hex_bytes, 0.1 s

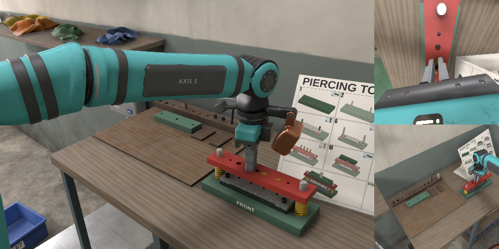R 125 469 700, 0 100 0, 43 0 90, 10. Base. Camera 572, -3 45 89, 100 6 0

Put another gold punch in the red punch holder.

800800800800800800C57800800800
